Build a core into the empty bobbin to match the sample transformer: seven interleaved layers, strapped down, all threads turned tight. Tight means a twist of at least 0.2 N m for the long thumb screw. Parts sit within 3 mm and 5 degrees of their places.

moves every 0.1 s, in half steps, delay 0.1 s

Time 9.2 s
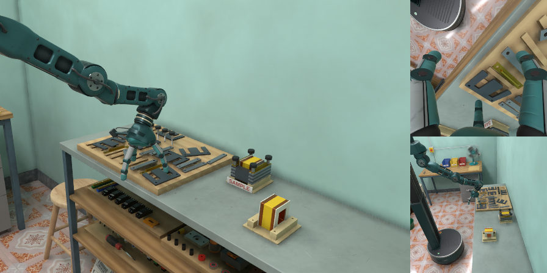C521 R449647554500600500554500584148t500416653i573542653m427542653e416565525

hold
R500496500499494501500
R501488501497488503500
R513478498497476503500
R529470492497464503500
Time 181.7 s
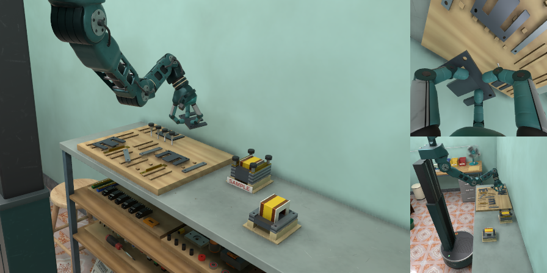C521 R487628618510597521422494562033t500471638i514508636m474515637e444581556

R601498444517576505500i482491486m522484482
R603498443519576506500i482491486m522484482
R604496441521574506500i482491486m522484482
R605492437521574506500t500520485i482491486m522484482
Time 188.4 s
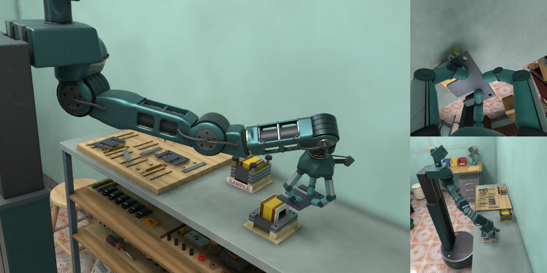C521 R571632479498600503466502406033t500471637i514508637m474515637e503586477

R500542500i486494491m522482481e500542500
R499542499i486494491m521482481e500544500
R499542499i486494491m521482481e500544500
R499540501i486494491m521482481e500542500
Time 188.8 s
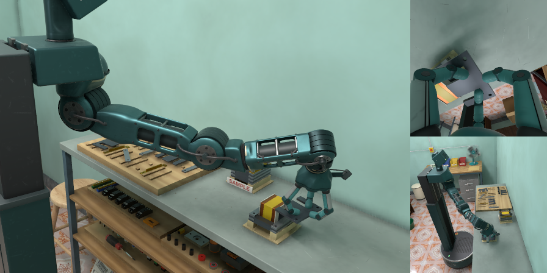C521 R571642480498600503466502406033t500471637i514508637m474515637e503595477

R499530501i486495491m521482481e500536500
R499520501i486495492m521482482e500528500
R500512500i486495492m521482482e500514500
Ri486495492m521482481
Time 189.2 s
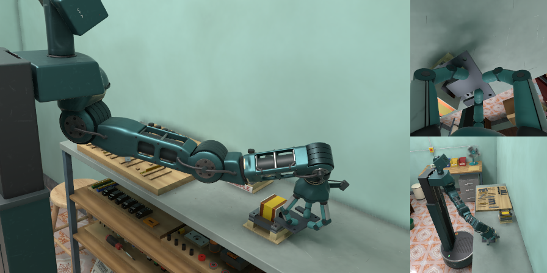C521 R571649480498600503467502406033t500471637i514508637m474515637e503604477

Ri486495492m521482481
R497498500i486495492m521482481
Ri486495492m521482481
Ri486495492m521482481
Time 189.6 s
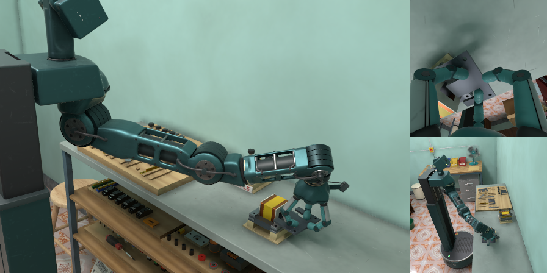C521 R571650480498600503467502406033t500471637i514508637m474515637e503604477

Ri486495492m521482481
Ri487495492m521482481
Ri487495492m521482481
Ri487495492m521482481
Ri487495492m521482481
Ri487495492m521482481
Ri487495492m521482481
Ri487495492m521482481
R500502503500498500500i487495492m521482481
R502506504499494499500i487495493m521481481
R500508508494490497500i487495493m521481481
